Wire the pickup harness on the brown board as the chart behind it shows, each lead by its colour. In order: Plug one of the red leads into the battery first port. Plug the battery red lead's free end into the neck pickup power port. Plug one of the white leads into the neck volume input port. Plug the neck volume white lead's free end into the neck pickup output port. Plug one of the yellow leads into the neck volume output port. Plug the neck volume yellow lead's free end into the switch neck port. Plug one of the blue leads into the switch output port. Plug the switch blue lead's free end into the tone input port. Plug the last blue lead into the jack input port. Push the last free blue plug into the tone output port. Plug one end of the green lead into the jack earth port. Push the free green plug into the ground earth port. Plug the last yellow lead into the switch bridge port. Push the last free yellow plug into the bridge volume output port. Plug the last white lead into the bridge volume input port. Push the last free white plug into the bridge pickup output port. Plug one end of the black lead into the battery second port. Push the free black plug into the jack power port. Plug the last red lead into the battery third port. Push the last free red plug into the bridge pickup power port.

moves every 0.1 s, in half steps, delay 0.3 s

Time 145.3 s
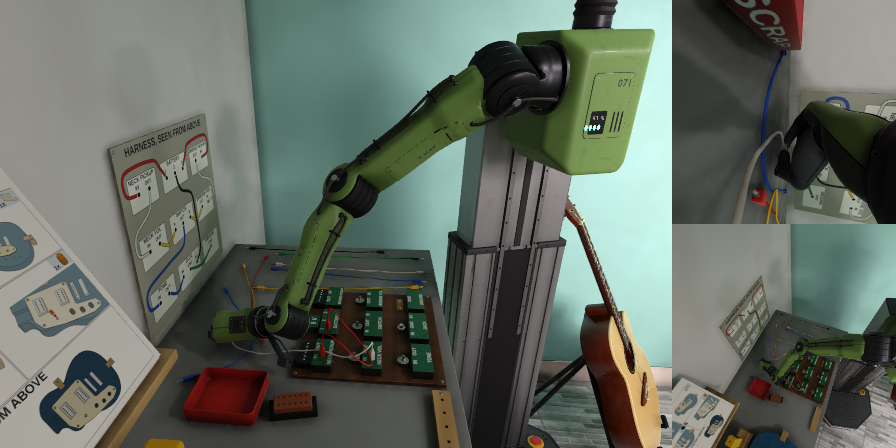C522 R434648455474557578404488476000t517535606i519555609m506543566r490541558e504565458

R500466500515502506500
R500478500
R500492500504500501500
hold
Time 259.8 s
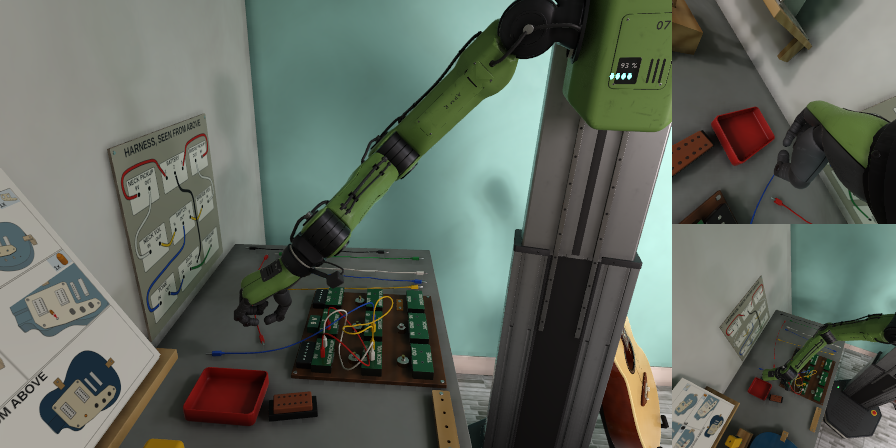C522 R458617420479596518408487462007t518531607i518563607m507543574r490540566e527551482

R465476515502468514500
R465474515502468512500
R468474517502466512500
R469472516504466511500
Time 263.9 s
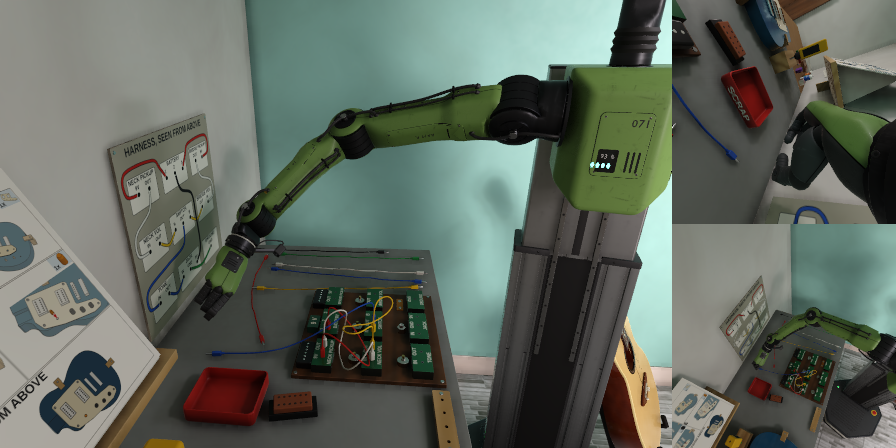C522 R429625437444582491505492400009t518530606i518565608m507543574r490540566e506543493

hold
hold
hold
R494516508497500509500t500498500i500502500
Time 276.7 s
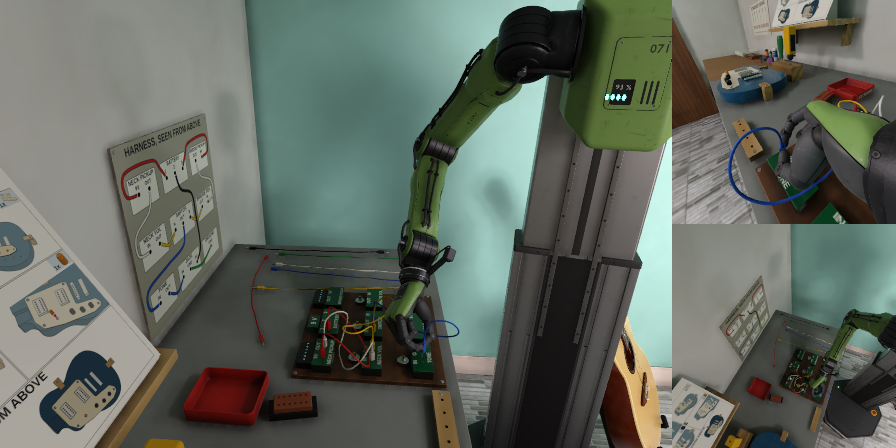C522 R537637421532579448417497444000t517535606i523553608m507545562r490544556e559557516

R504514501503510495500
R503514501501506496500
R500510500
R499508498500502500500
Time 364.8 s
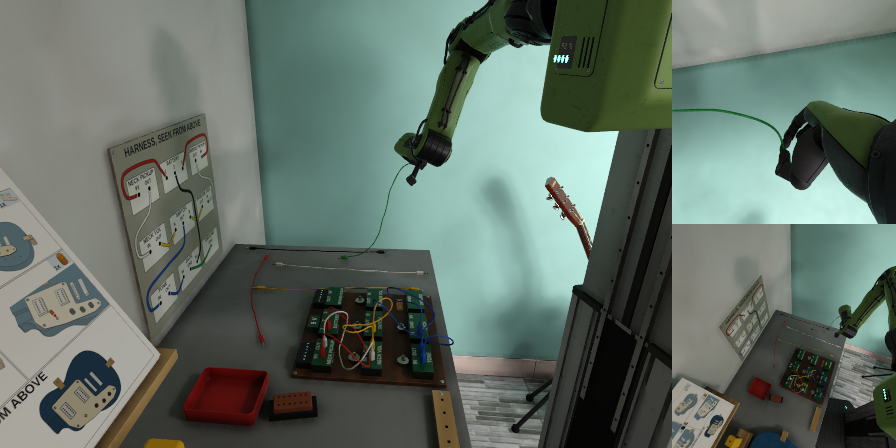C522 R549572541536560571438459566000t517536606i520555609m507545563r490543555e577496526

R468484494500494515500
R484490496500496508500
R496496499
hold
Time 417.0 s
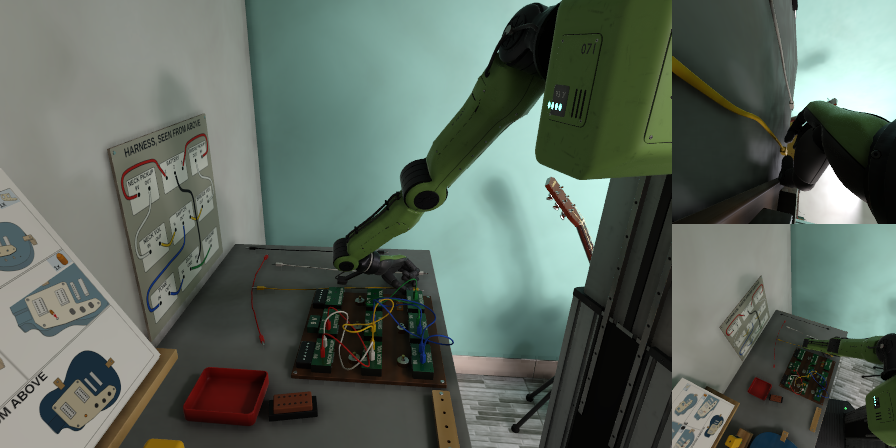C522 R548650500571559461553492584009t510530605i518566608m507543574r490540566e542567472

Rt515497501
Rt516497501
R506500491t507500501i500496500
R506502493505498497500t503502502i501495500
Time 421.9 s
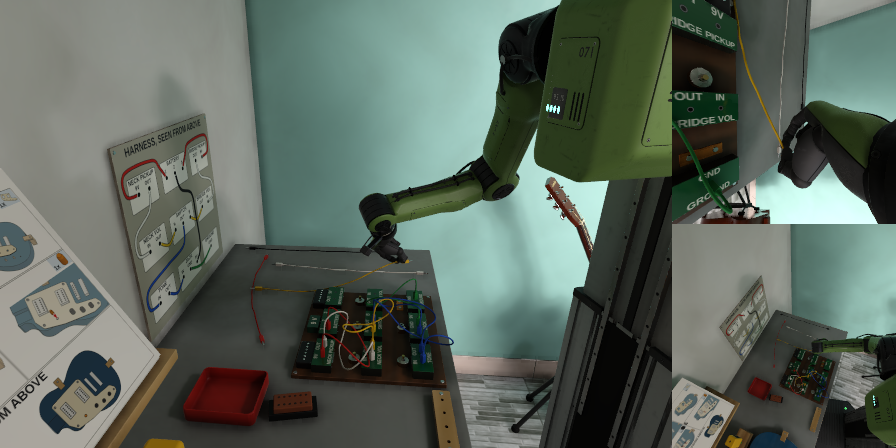C522 R537628499565575513454526585000t515540604i520552607m507545563r490543555e586568489

R488478472491474520500t504508496
R486480472491474520500t504509496
R484482471489474520500i502490494
R482484471488474522500
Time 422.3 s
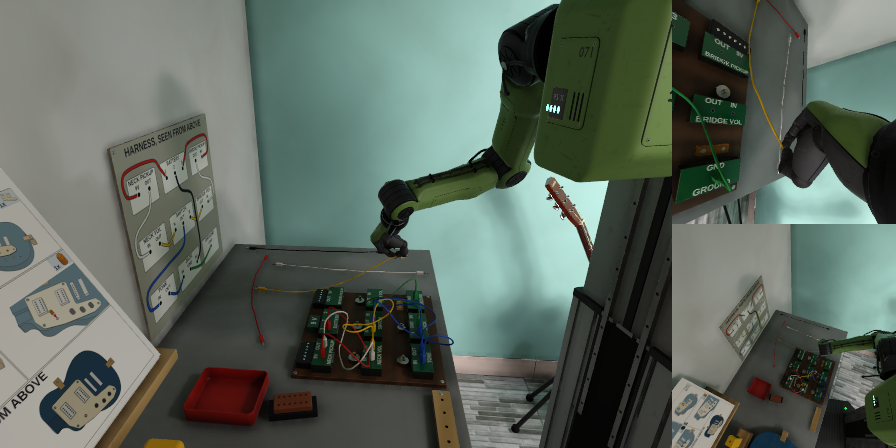C522 R535622495549584521433522571000t514540605i519552608m507545562r490543555e594563495

R481484469486474521500i502490493
R479486466484476523500t504511494i502489492
R479490466482478522500t504510495i502490493
R479494466480480522500t504512493i502488491
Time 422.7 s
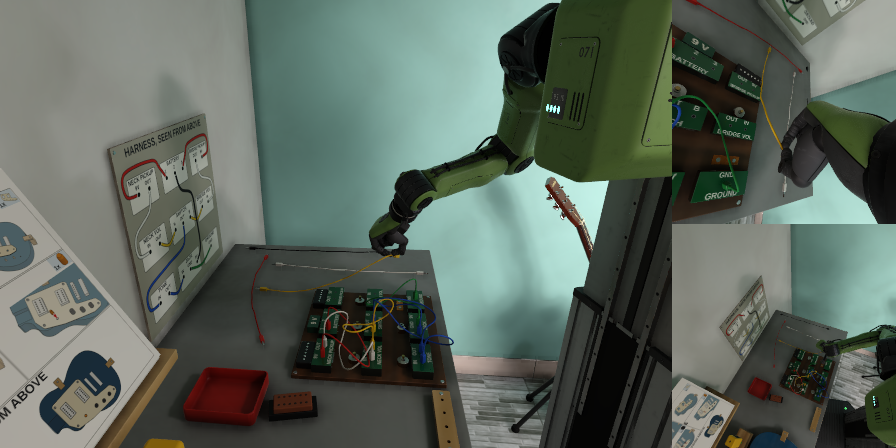C522 R529618488528593521416514552000t515540606i519552609m507545562r490543555e600554502

R480498464476484521500t504511494i502489492
R480500462472488520500t505512493i503488491
R480504462470492520500t504511494i502489492
R484506465469496517500t504512493i502488491
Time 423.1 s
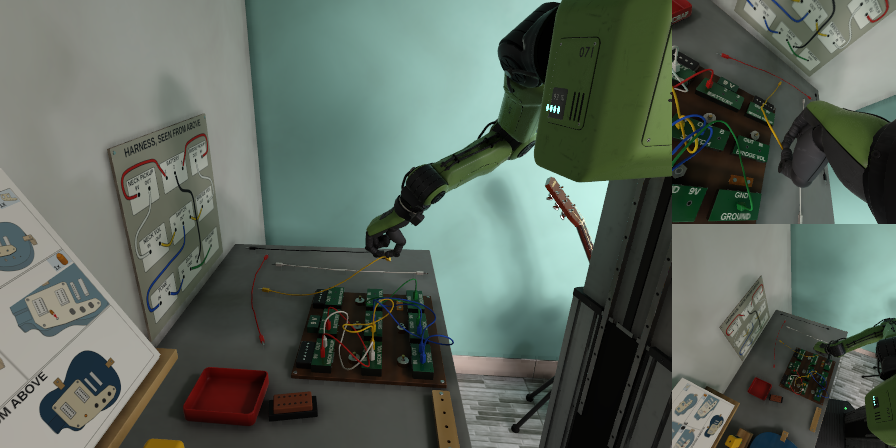C522 R525616481512599512408506538000t515540606i519552609m507545562r490543555e601549506

R485508469467500517500t504511494i502489492
R486512474466502514500t505513493i503487491
R489514477466504514500t504511494i502489492
R491512479466506512500t504510495i502490493
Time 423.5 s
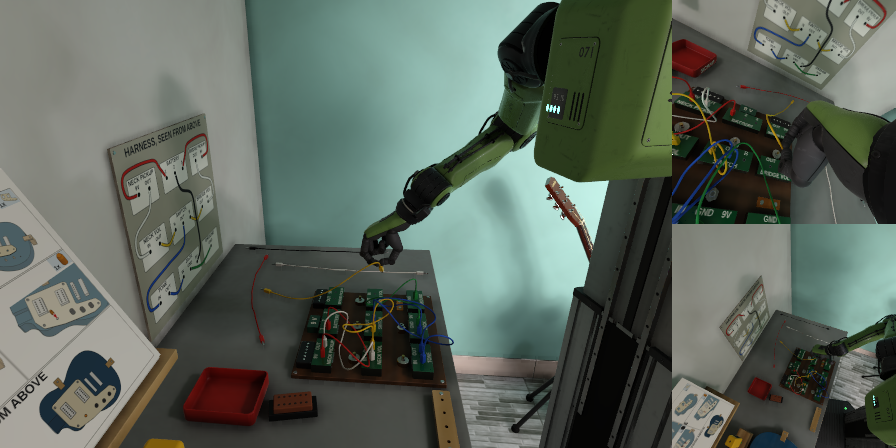C522 R520617472497599490406501533000t515540606i519552609m507545562r490543555e602544509

R492512484467508510500
R493514486467508510500
R497516487469508511500
R498530491474508512500
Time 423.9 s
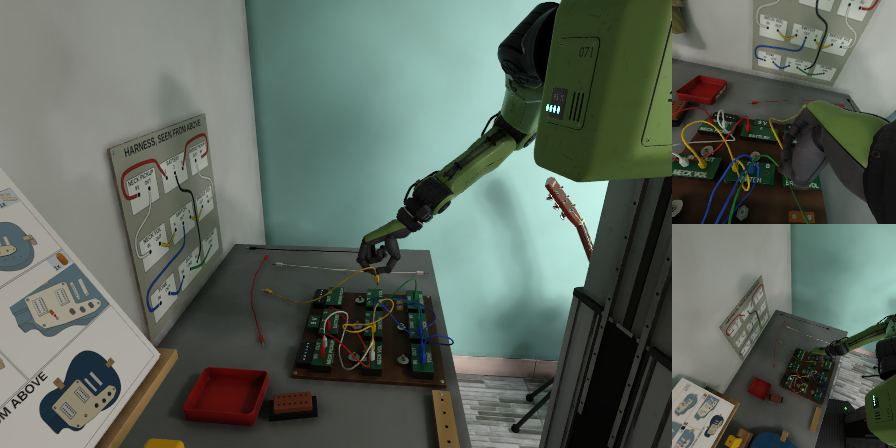C522 R517620466487593465407501536000t515540606i519552609m507545562r490543555e604543509

R501546496483508512500
R502552499493506511500
R500550498500506508500t504512493i503488491
R501540496t504514492i503486490
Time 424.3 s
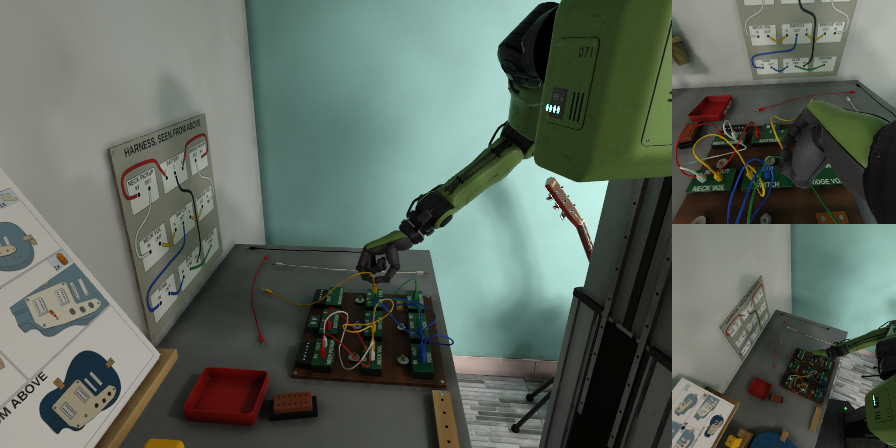C522 R517625463477582447409501542000t515540606i519552609m507545562r490543555e608548504

R501526496501502502500t504513492i503487490
R500514498t504511494i503489492
hold
Rt504513493i503487490
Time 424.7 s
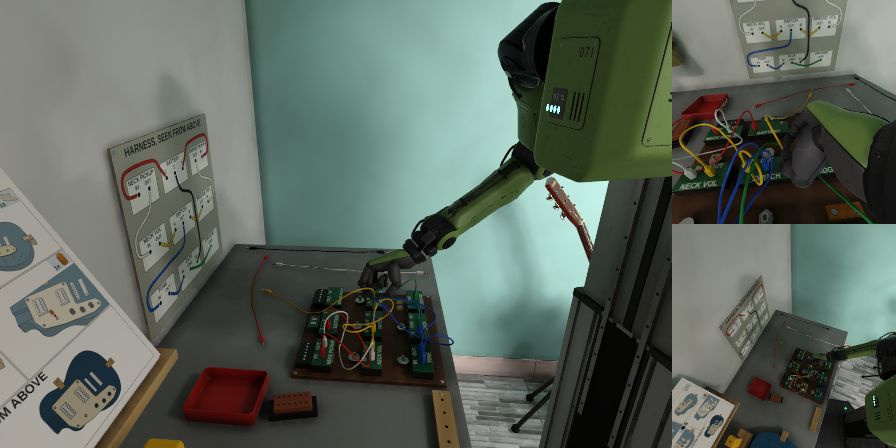C522 R517635463471579447411497545000t515540606i519552609m507545562r490543555e612557494

Rt505515492i504485489
Rt505517490i504483487
Rt505519488i504482485
R503498505t506520487i505480484
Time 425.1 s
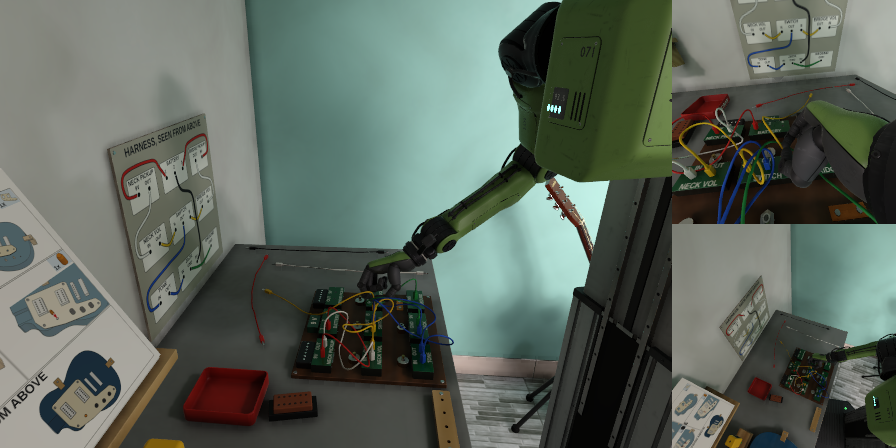C522 R516635462470579447411496545000t515540605i519552608m507545562r490543555e612559492

R505478505499498496500
R503456505498496493500
R500444508498494491500t505519488i504482485
R501444511499494489500
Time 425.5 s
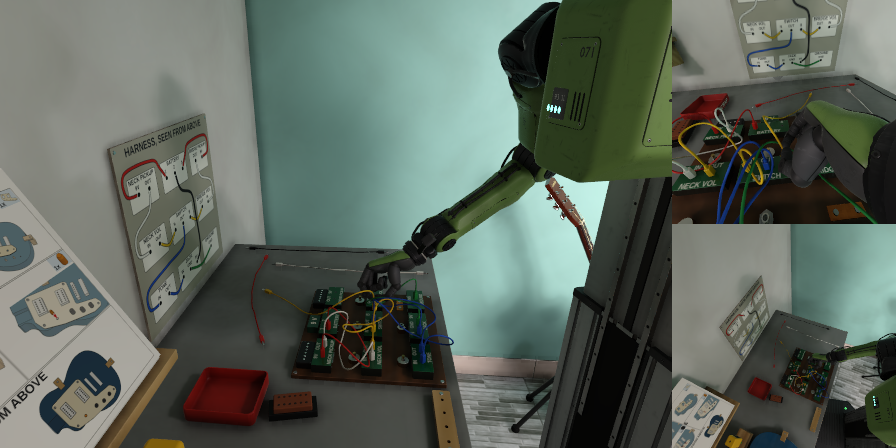C522 R517634463471580447411497545000t515541606i519551609m507545562r490543555e612558493

R501452511499494487500
R501464506499496489500
R501482502t505517489i504483486
Rt504513492i503487490m500501499
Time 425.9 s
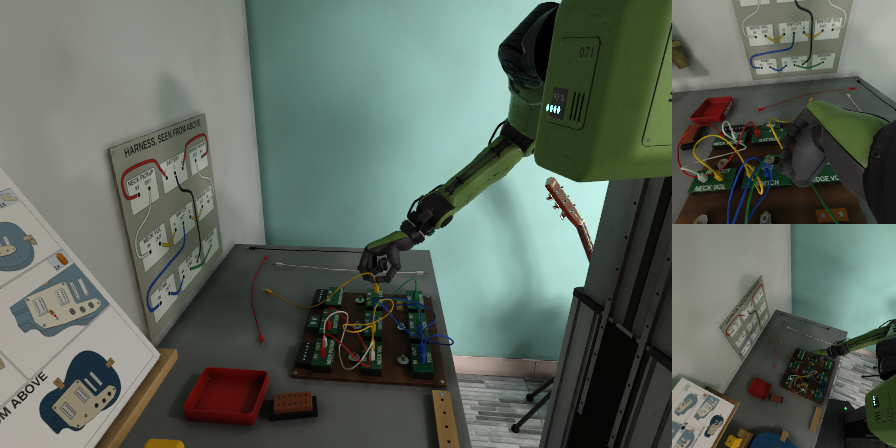C522 R517623465479581445409504541000t515541606i519551609m507545562r490543555e608547505

Rt504510494i502489492
hold
Rm500500501
hold
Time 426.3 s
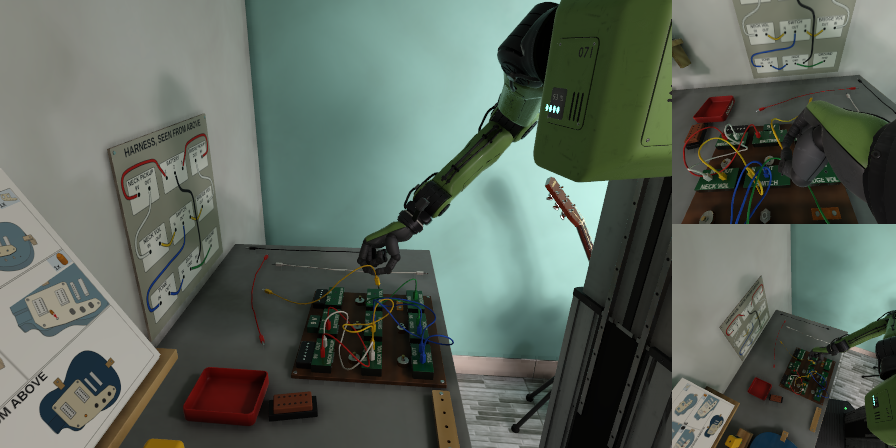C522 R518620465483581444409508540000t515541606i519551609m507545562r490543555e603539512

hold
hold
R500496502511498499500
R499494506524498496500
R498490510531498493500
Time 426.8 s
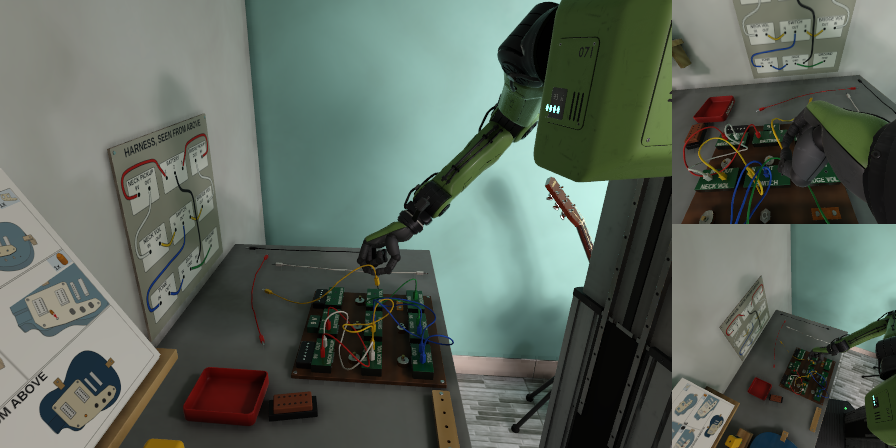C522 R518620465483581444409508540000t515540606i520551609m507546563r490543555e603539512

R501488513533496492500
R504490517535496492500
R505490520535498490500
R509492523534500488500
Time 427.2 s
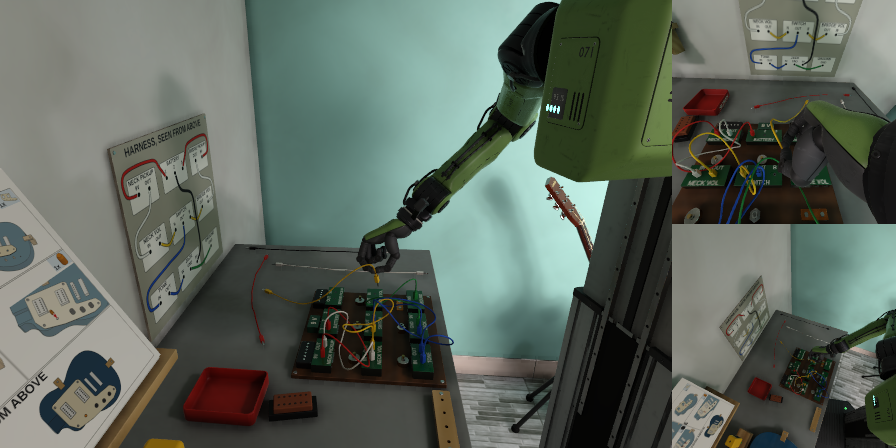C522 R517619467486589456408505539000t515540606i520551609m507546563r490543555e601539513

R514494528532502487500
R515496532532506485500
R514498534531508483500
R518502537530508480500t504512493i502487491m500499500
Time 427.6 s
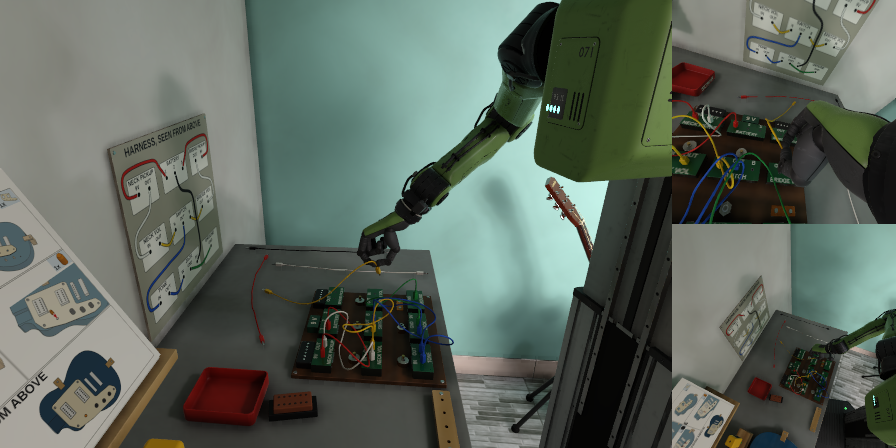C522 R519617473495599484408502539000t515540606i520551609m507546563r490543555e600540512

R517504539528510480500i502488491
R517508539526514480500
R515512539522518477500t504511494i502489492
R513516538520520476500i503488491
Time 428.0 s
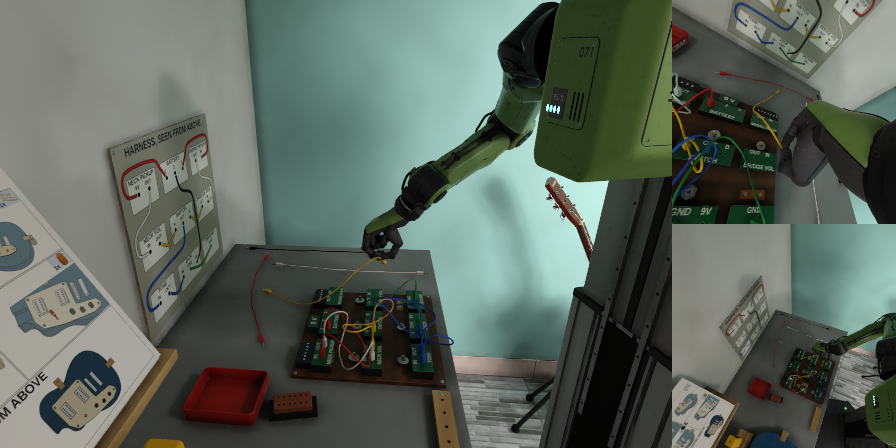C522 R524617482508599507411504545000t515540606i520551609m507545563r490543555e600546508

R512520536516522477500t504511493
R512522534514526479500t504510494i503489492
R511522530512528478500
R510522525509528480500
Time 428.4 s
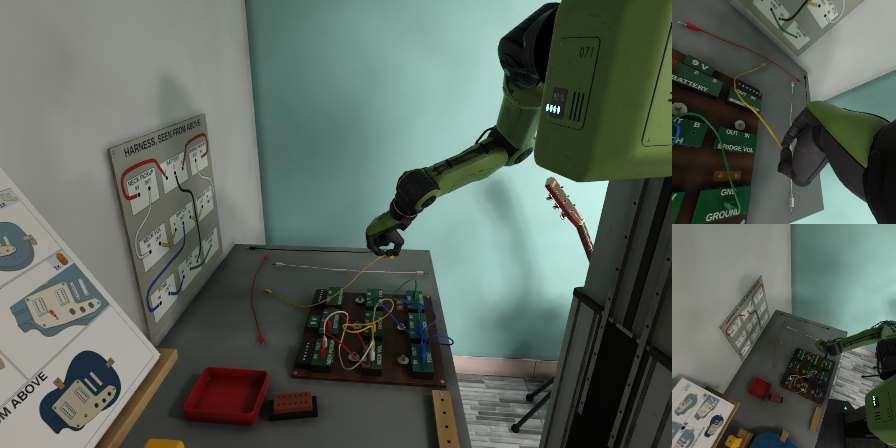C522 R528620491527594520419511558000t515540606i519551609m507545563r490543555e598555501

R511524523507528481500t504513492i503487490
R509524521507528481500t504511494i503489492
R510522519507530481500
R510522519507530481500
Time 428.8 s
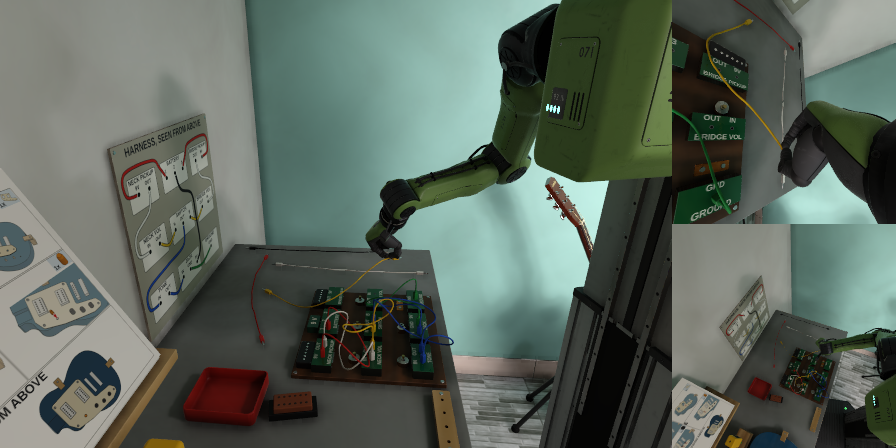C522 R531624497544588519434517573000t515540606i519551609m507545563r490543555e594562496

R508522518506530483500
R508522518506530483500
R508522518506532485500
R508522518508532485500t504512493i503488491
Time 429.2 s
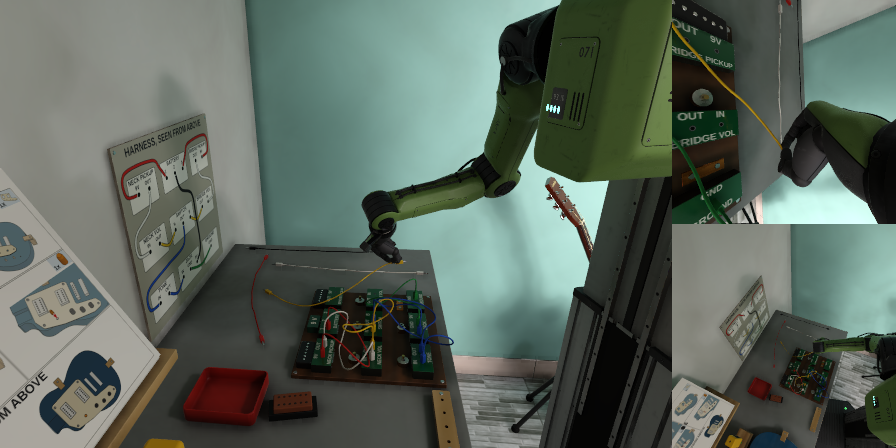C522 R534630500560579511455522586000t515540606i519551609m507545563r490543555e586568490

R508522518507532487500t504511494i503489492
R508522518509532488500
R508522518511532490500
R508520518511532490500
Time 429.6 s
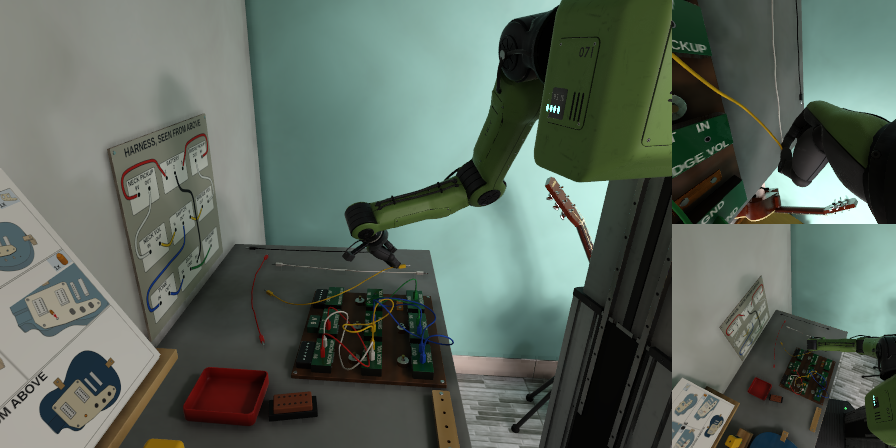C522 R536635504571570497483521596000t515540606i519551609m507545563r490543555e575571485

R510518517511532490500t504512493i503488491
R511516513512530493500t504514492i503486490
R510516511514530493500t505516490i504485488
R510516511516530496500t504512493i503488491
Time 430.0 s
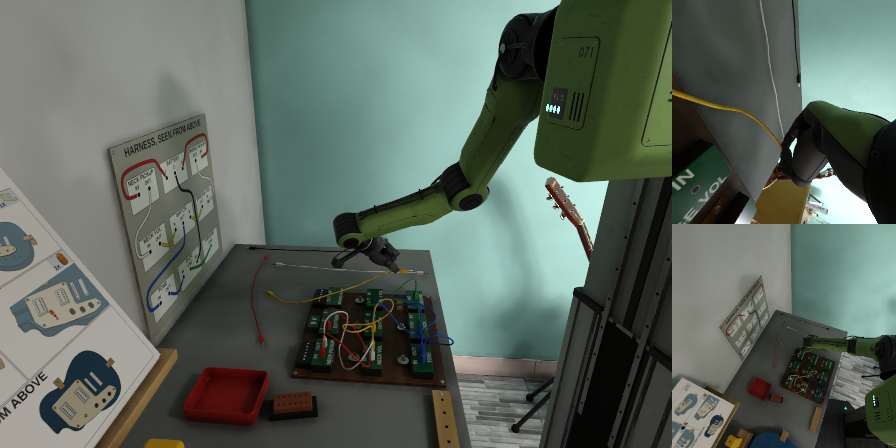C522 R538640507575565486506515599000t515540607i519551609m507545563r490543555e567572482

R510518509515526499500t504509495i502491494
R507524504510514502500i502491493m500500501r500500501
R502530500504504507500t504510494i502490493m500500502r500499502
R500526500502500509500t503511494m500500501r500500501
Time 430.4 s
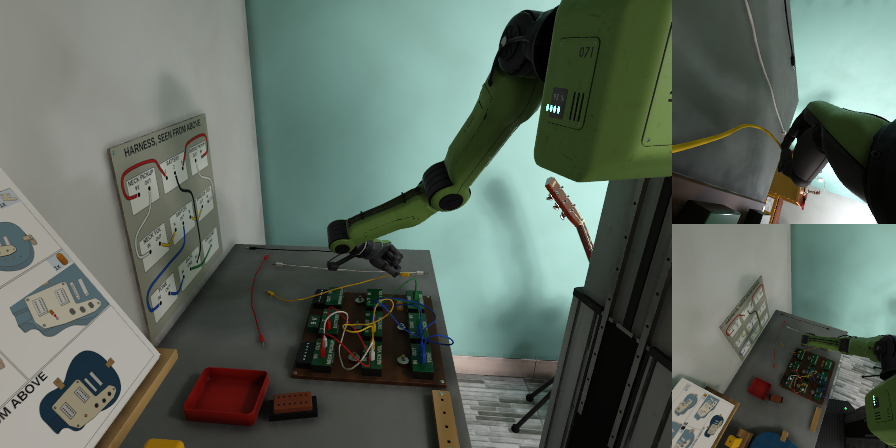C522 R540643509573563474530504595000t515540607i519551609m507545563r490543555e556571479

R500516500i502490492
R500508500500500502500m500500499
Rr500500499
R500502498t504513492i503487491
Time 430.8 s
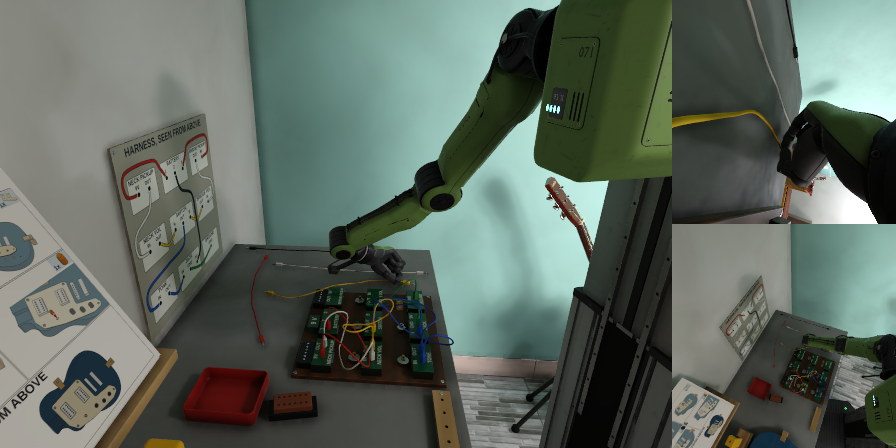C522 R541649510569567472536501593000t516540607i520551609m507545564r490543557e552570477

Rt503512493i502489492
hold
Rt502506496i501495495m500500502r500499502
Rt501496498i499506498m500499507r500499505
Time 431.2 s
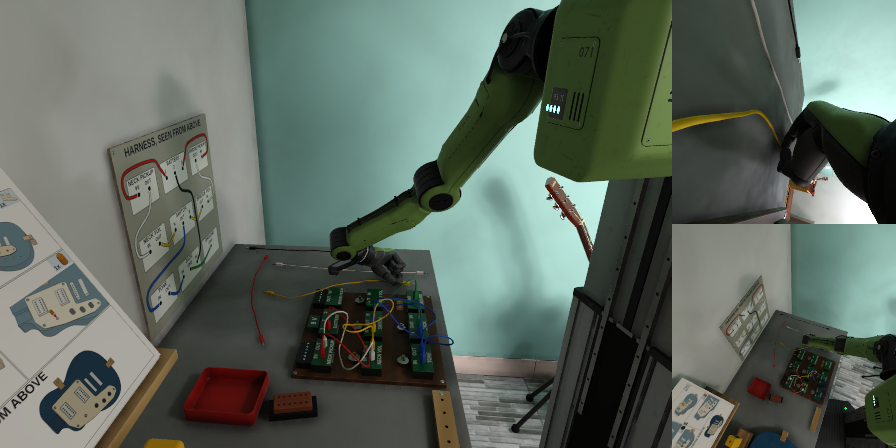C522 R540650510569567472537501593000t516540607i519551608m507545563r490543556e552570477

Rt501489500i498513499m500500508r500498509
Rt501487502i498514500m500499507r500498508
Ri499509501m499500505r500499505
Rt500497500
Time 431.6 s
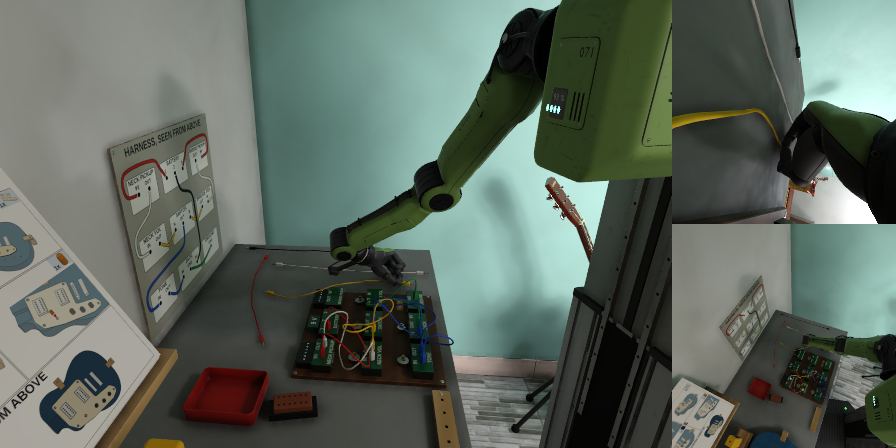C522 R541650510569567472537501593000t516540606i519552607m507544566r490542558e552570477

hold
hold
hold
hold
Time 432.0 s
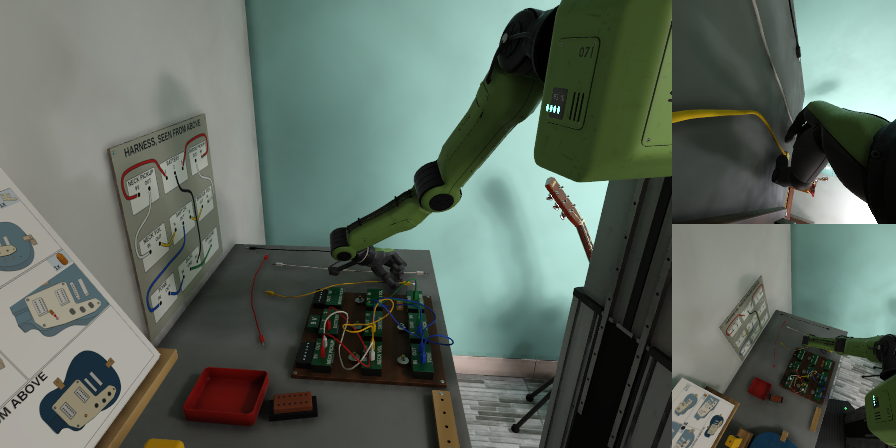C522 R541650510569567472536501593012t517528607i518566607m506544574r490540566e552570477

hold
R500472500499500494500
R500448502498502485500
R500448508497510481500
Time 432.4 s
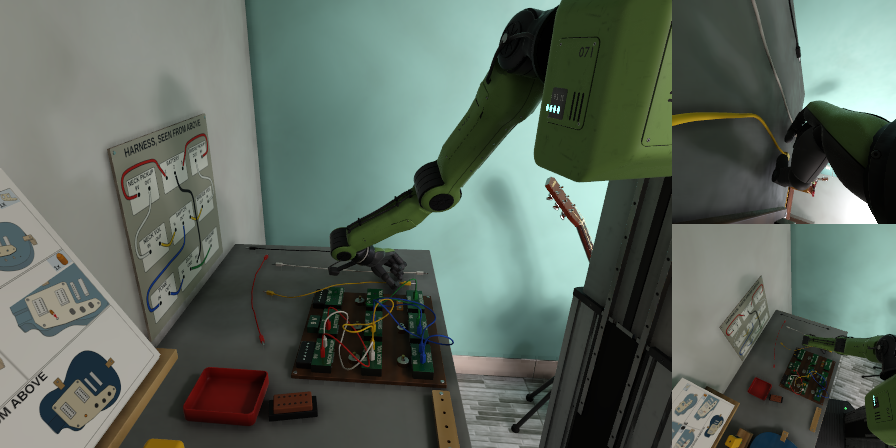C522 R541650510569567472536501593011t517528607i518566608m506544574r490540566e552570477

R500456510495520480500
R499458506493524480500
R500458500490522481500
R503464497491518485500
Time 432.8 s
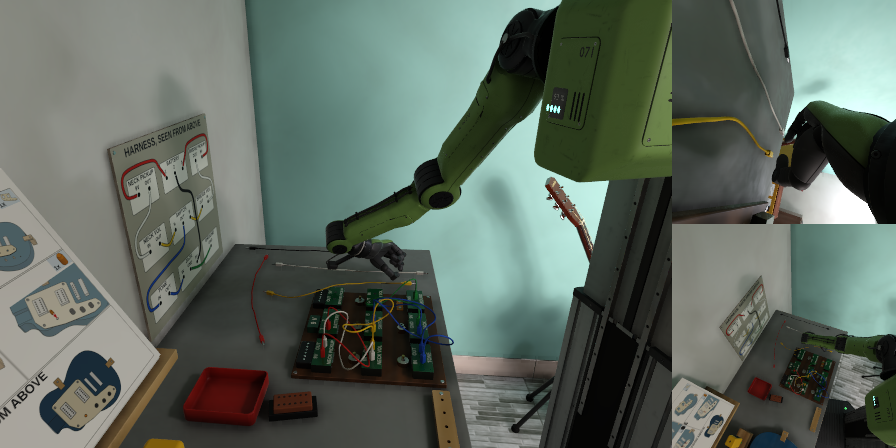C522 R541642511573560469539499592011t517528607i518566608m506544574r490540566e551569479

R504472493494514490500
R503484495497508495500
hold
R500498500
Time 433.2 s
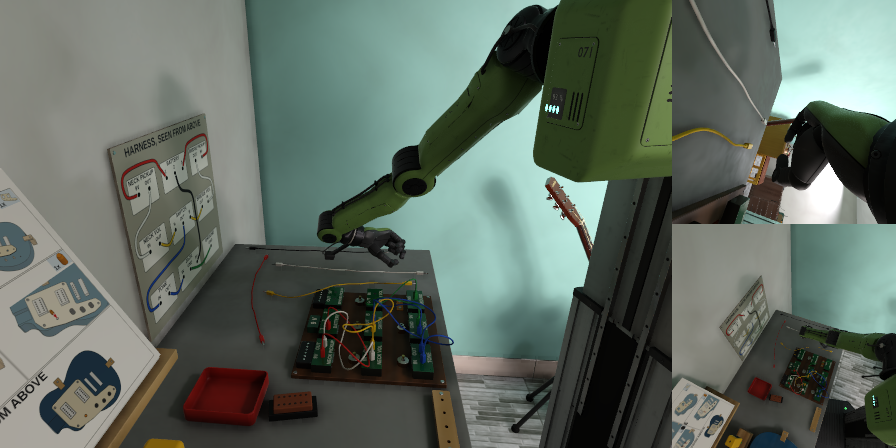C522 R541633510574548453554498584011t517528607i518566608m506544574r490540566e538561480

hold
hold
R502496500
R500486500e502486500
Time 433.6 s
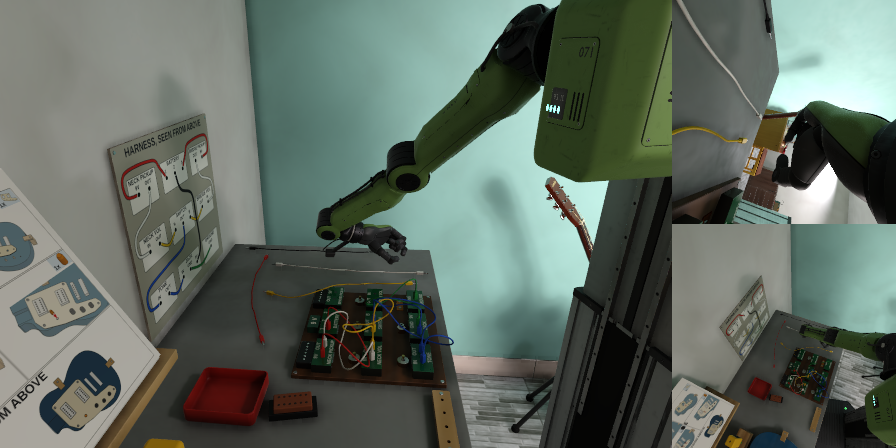C522 R541631510574545450557498582011t517528607i518566608m506544574r490540566e536560480

R500470498e502472500
R502456499e502462500
R502446499e504456501
R502444499e505458503
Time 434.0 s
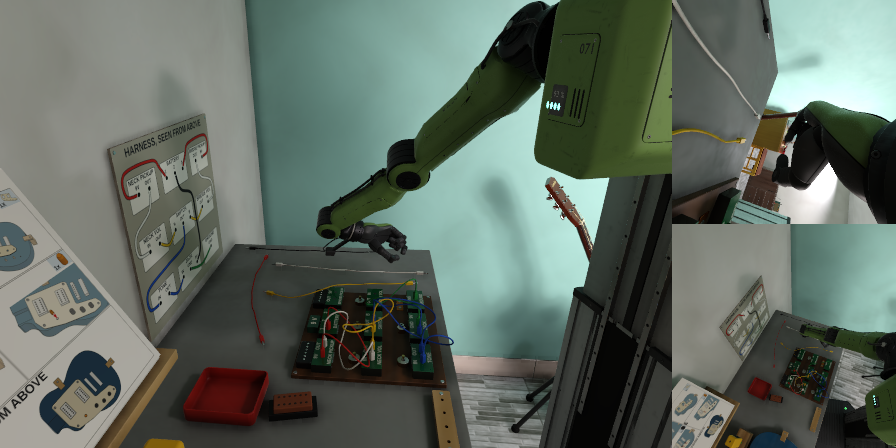C522 R541629510574546450557498582011t517528607i518566608m506544574r490540566e536558480

R500448498e504458501
R500456498500500502500e500458500
R502468499e495456497
R502484499e497476497
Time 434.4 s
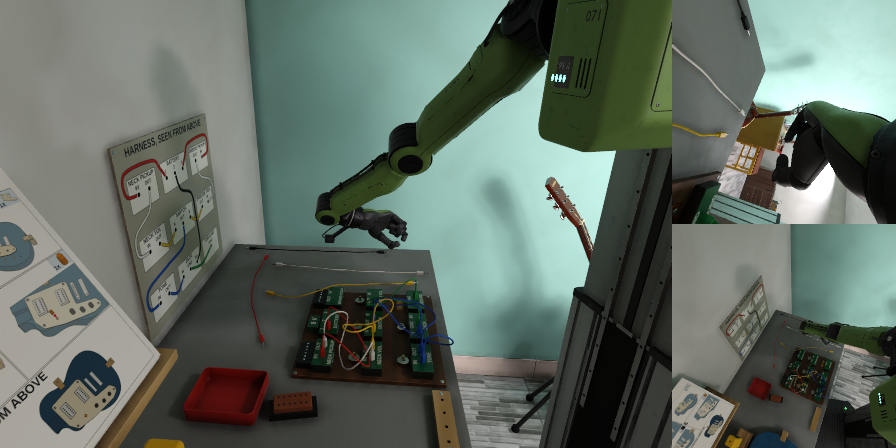C522 R541618510574545450557497582011t517528607i518566608m506544574r490540566e536549480

R500496498
hold
hold
hold
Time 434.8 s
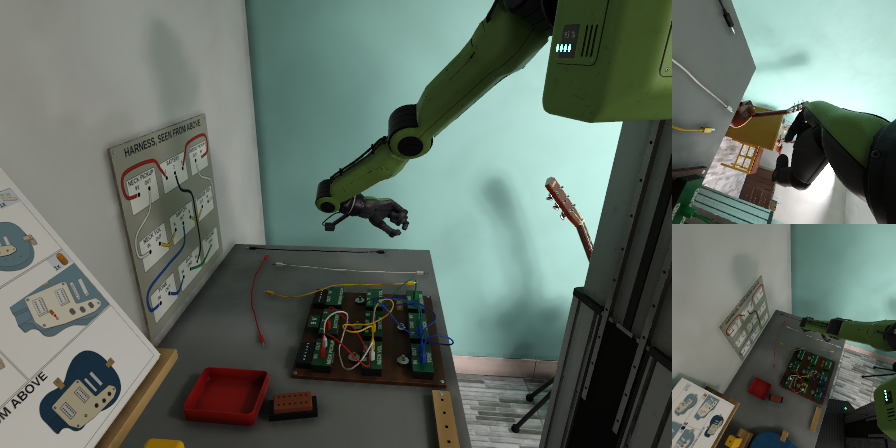C522 R541611510574545450557498582011t517528607i518566608m506544574r490540566e536540480

hold
B500500509
B500500526
R499500498 B500500544
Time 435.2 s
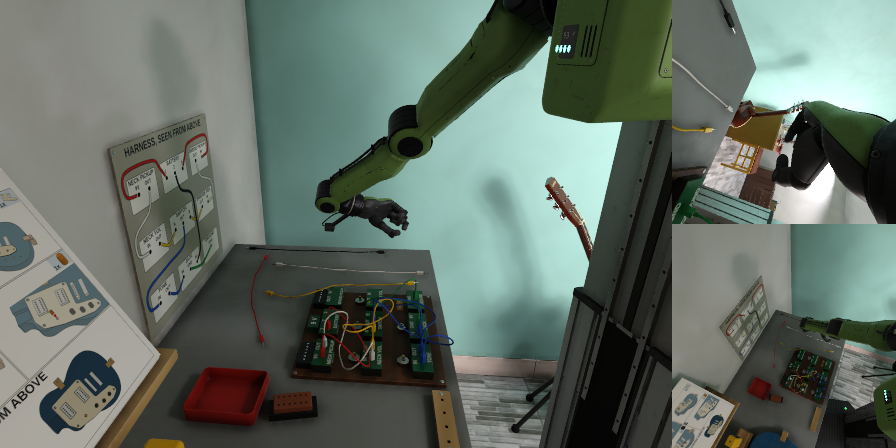C522 R541612510574545450557498582011t517528607i518566608m506544574r490540566e536541480

B500500553
R497500495 B500500552
B500500542
B500500524
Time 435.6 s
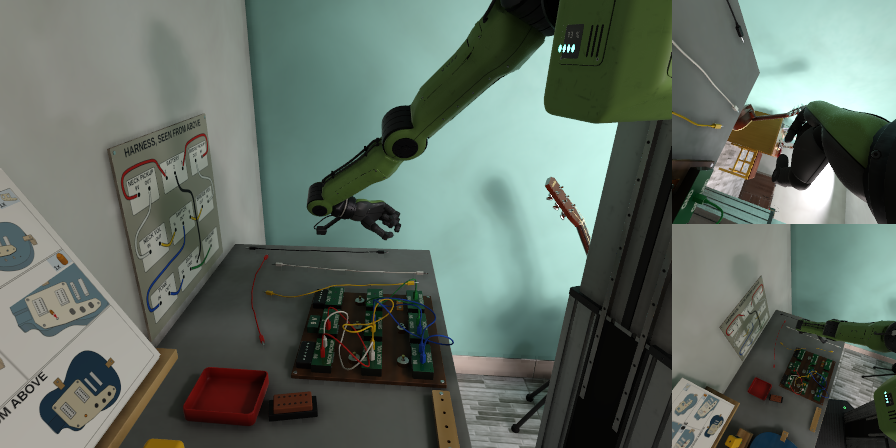C522 R534612505577545455551498586011t517528607i518566608m506544574r490540566e530540475

R503500503
R502500505
hold
hold
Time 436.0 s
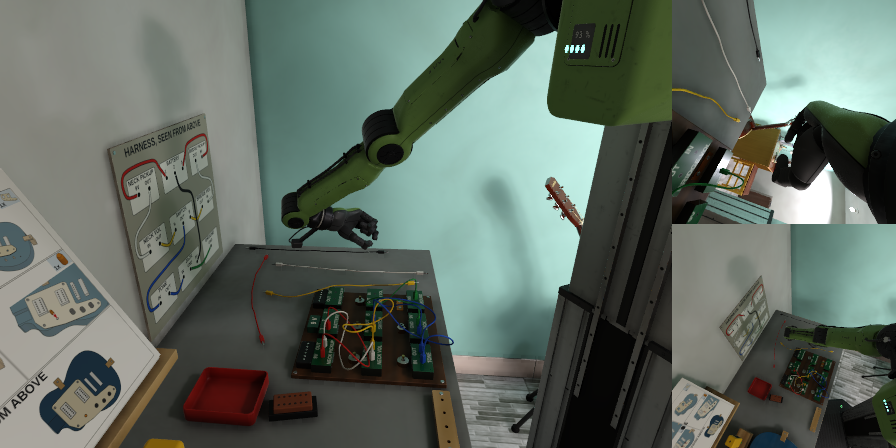C522 R521612494582545466539498592011t517528607i518566608m506544574r490540566e522541465

hold
R505516513504490506500
R512534532507482512500t500503499i500497499m500500499r500500499
R522538539510476516500t500501500i499500500m501500500r500500501
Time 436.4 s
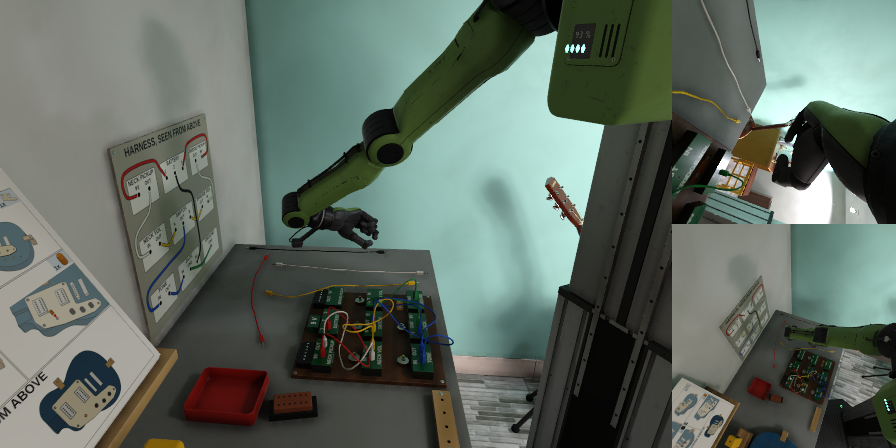C522 R521612495582545466539498592011t517528607i518566608m506544574r490540566e522541465

R531532539513472515500t500504499i500497499m500500499r500500499
R539522534515472516500t500499500i500500501m500500501r500500501
R543512527516472518500
R544504518513472519500
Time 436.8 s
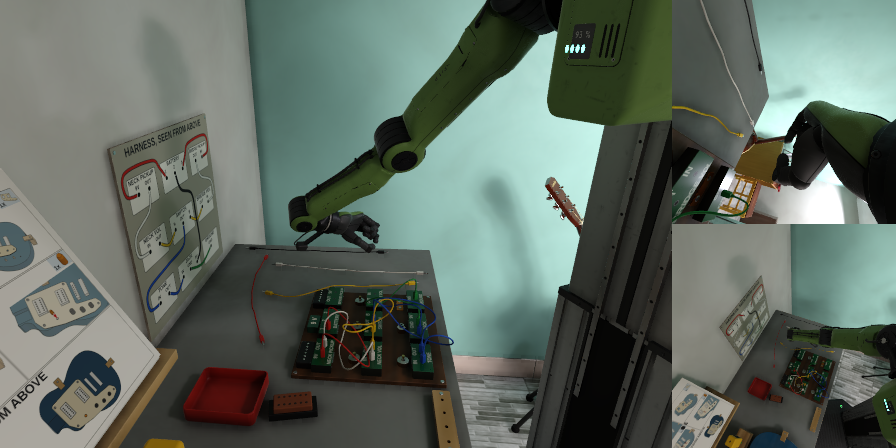C522 R524619503582554481526495597009t517530606i518565607m506544573r490540566e537548471

R548496516510472520500
R550488510509474519500
R552478502507476519500
R549468494507482514500
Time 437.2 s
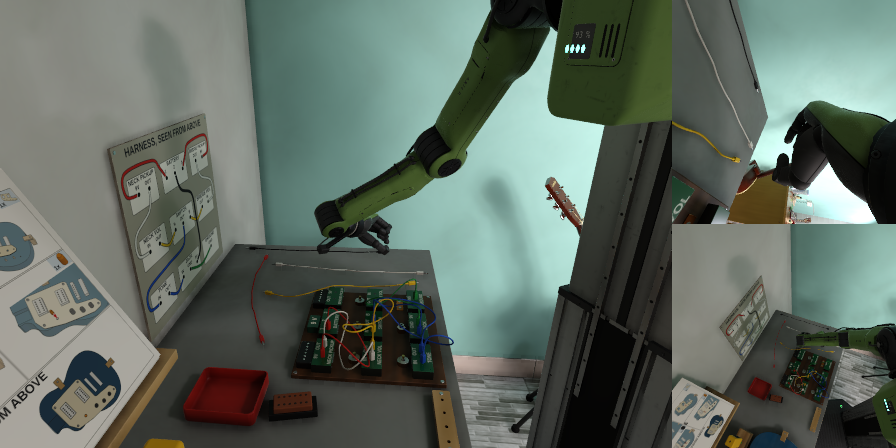C522 R532621509576564502508488599010t517529606i518565608m506543574r490540566e555551478

R544466492507490508500
R525480494
R506494496
hold
